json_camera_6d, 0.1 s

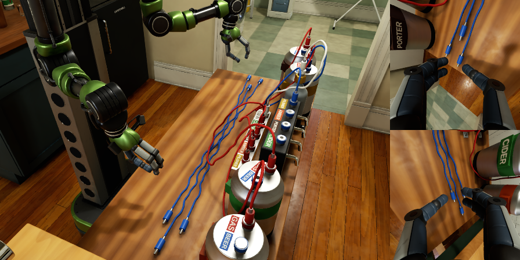R -119 104 838, 59 70 40, 67 -15 -73, 26, tips 0 -22 145, 12 21 146, -12 21 147. L 219 -342 1413, 50 80 33, -83 34 44, 26, tips 0 22 146, 12 -21 147, -12 -21 147. Base. Camera 747, 0 -78 -63
{"right": {"position": [-0.119, 0.104, 0.838], "rotation": [0.454, -0.694, 0.558, 0.668, -0.150, -0.729], "gripper": 0.026, "thumb": [0.000, -0.022, 0.145], "index": [0.012, 0.021, 0.146], "middle": [-0.012, 0.021, 0.147]}, "left": {"position": [0.219, -0.342, 1.413], "rotation": [-0.236, 0.494, -0.837, -0.832, 0.343, 0.436], "gripper": 0.026, "thumb": [0.000, 0.022, 0.146], "index": [0.012, -0.021, 0.147], "middle": [-0.012, -0.021, 0.147]}, "base": [0.000, 0.000, 0.000]}

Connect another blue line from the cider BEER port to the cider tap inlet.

{"right": {"position": [-0.104, 0.178, 0.835], "rotation": [0.393, -0.606, 0.691, 0.824, -0.102, -0.558], "gripper": 0.026, "thumb": [0.000, -0.022, 0.145], "index": [0.012, 0.021, 0.146], "middle": [-0.012, 0.021, 0.147]}, "left": {"position": [0.246, -0.310, 1.443], "rotation": [-0.359, 0.570, -0.739, -0.889, 0.033, 0.457], "gripper": 0.026, "thumb": [0.000, 0.023, 0.146], "index": [0.012, -0.021, 0.147], "middle": [-0.012, -0.022, 0.147]}, "base": [0.000, 0.000, 0.000]}
